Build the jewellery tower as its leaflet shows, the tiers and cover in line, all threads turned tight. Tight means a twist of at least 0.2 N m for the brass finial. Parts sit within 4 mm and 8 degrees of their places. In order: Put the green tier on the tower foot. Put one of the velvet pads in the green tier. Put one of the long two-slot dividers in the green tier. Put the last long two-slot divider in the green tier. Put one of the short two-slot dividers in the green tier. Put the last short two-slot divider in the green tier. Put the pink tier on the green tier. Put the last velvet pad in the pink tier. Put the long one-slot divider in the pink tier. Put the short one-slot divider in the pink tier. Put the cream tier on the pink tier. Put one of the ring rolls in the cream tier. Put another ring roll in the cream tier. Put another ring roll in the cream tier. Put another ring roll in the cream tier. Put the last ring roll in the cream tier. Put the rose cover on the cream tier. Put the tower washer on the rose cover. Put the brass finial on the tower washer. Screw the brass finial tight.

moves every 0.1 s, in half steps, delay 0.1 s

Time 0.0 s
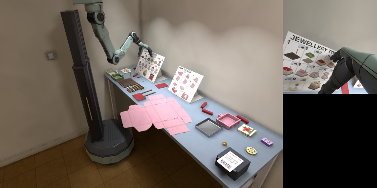C530 R498646710500600500599500516115t519487648i527625649m505626650r484626645e421631643

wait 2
Ri501500500m501500500r500488501
Ri502500500m502500500r500451492
Ri503500500m502500500r502430465
Rm502500500r503440438
Rr504472445
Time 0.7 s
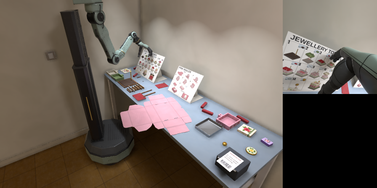C530 R498646710500600500599500516115t519487648i530625649m507626650r484563624e421631643

hold
Rr500500491
Ri500499500
R500504491t500504501i500494501m500496500
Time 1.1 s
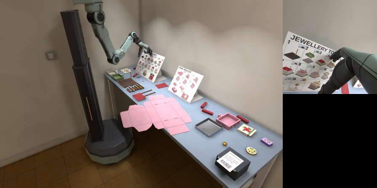C530 R498646710500600500599500516115t519487647i530625649m508626650r487548580e421631643

R499512479t500507501i500491501m500493500
R497524461500498500500t500510501i500489500m500490500
R494536442500496500500t500510500i500489500m500489500
R493544430500496500500t500510500i500490500m500489500
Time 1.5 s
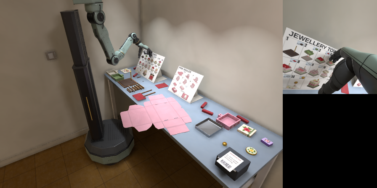C530 R497650704500600500598500518100t520496649i530613650m508617650r487548580e417633636

R493546426500496500500t500510500i500490500m500489500
R493546426500496500500t500511500i500489500m500489500
R494542433500496500500t500511500i500489500m500489500
R496534447t500511500i500489500m500489500
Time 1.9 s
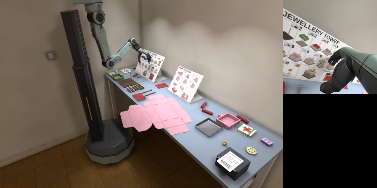C530 R496659690500600500598500521077t520507649i530601650m508605650r487548580e409635626

R497524463500498500500t500510500i500489500m500489500
R498512481t500510500i500489500m500489500
Rt500509500i500489500m500489500
R500500500t500509500i500489500m500489500
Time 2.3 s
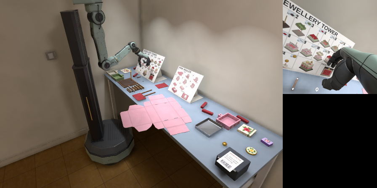C530 R495664681499600500597501522050t520520649i530587650m508590650r487548580e403636620

Rt500510500i500494500m500490500
Rt500510500i500496500m500495500
Rt500501499i500498499
Rt501510497i500493498m500494498r500501497
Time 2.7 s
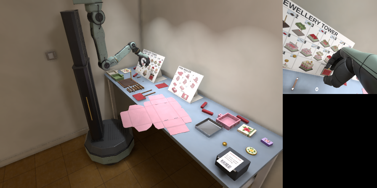C530 R495664681499600500597501522027t520531649i530578650m508578650r487548580e403636620

Rt500501500i501500500m500498500r500500499 B499500503
Rt500504500i500499500m500498499 B497500510
Rt501511497i499495499m500495498r500500498 B495500519
Rt499499501i500502501m500501501r500500501 B493500527
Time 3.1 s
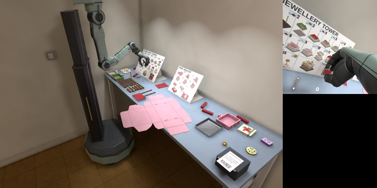C530 R494664683499600500597501524020t520536648i531575649m508575649r487548579e403636620

Rt499497501 B491500534
R499500502i501505501 B489500541
Rm500502500 B488499547
B486499553
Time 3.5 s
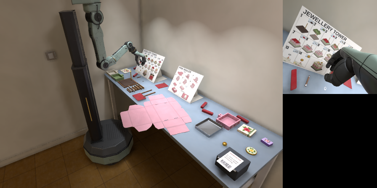C530 R483664693499600500594501533021t519536648i531576650m508576650r487548580e398636622

R497498501 B485499557
B484499560
B483499563
B483499565
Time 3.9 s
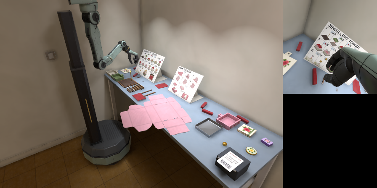C530 R461664708499600500587501549022t519536648i531577650m508577650r487548580e391636623

B483499566
B483499565
B483499563
B484499561
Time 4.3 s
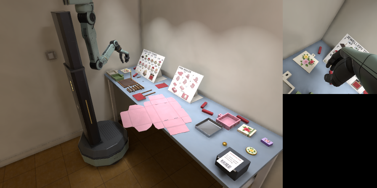C530 R431664721500600500574501567022t519536648i531577650m508577650r487548580e380636622

B484499558
B486499553
B488499547
B489499541
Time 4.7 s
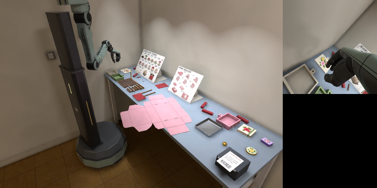C530 R405664726500600500561500579022t519536648i531577650m508577650r487548580e373636620

B490499534
R503500499 B493500526
B495500518
B497500511
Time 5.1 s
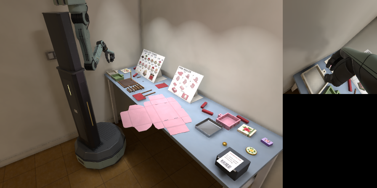C530 R391664726500600500553500585022t519536648i531577650m508577650r487548580e369636618

B499500503
R502500501 B498500494
B494500486
B489500477
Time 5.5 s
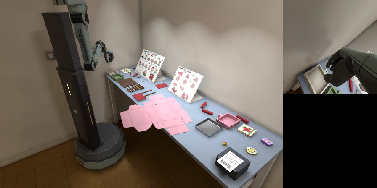C530 R390664726500600500553501585022t519536648i531577650m508577650r487548580e369636618

R500498496 B485500468
B482500461
R501500498 B480501454
B477501448
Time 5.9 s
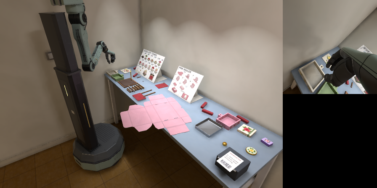C530 R398664718499600500560501580022t519536648i531577650m508577650r487548580e367636612

B474501444
B472501440
R499498497501500498500 B471501436
B470502434
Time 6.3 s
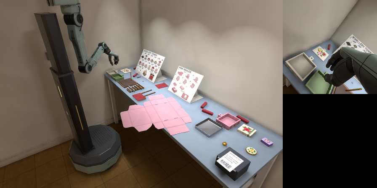C530 R410664701499600500573501569022t519536648i531577650m508577650r487548580e361636601

B469502432
B469502434
B470502435
B471502437
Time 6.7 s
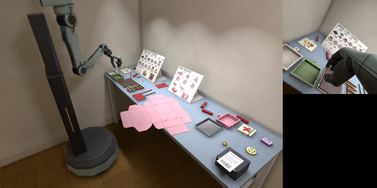C530 R420664678500600500585500553022t519536648i531577650m508577650r487548580e353636590

B472502441
B474501446
R499500502 B477501451
B480501456
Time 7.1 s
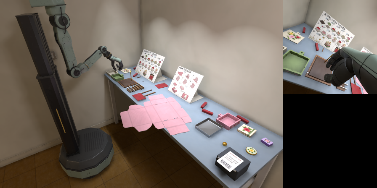C530 R425664656500600500593500536022t519536648i531577650m508577650r487548580e343636582

B483501463
B487501472
B490500480
R501502503 B494500489
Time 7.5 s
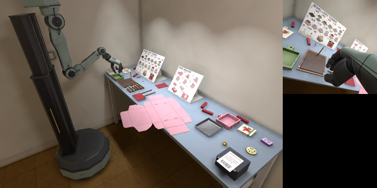C530 R427664641500600500597500525022t519536648i531577650m508577650r487548580e336636577

hold
R501500503
hold
hold
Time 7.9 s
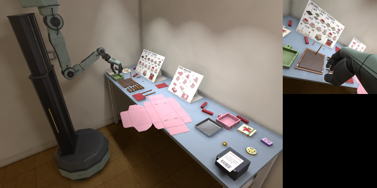C530 R426664639500600500597500523022t519536648i531577650m508577650r487548580e335636577

hold
R499500502
R501508516500496500500
R503516535500494500500
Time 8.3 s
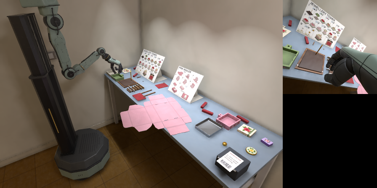C530 R426664639500600500597500523022t519536648i531577650m508577650r487548580e335636577

R506528558500490500500
R507536579500486500500
R506542589500482500500
R506544594500482500500
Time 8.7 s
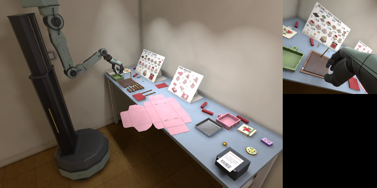C530 R428671654500600499595500532022t519536648i531577650m508577650r487548580e342635584

R507544592503482499500
R507542592503482499500
R506544594503482499500
R506544594503482499500
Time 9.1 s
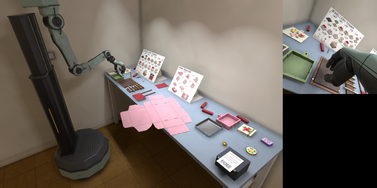C530 R429681674500600499589500545022t519536648i531577650m508577650r487548580e349633594

R505542587503482499500
R505538578503486499500
R503534550503490499500
R502528523
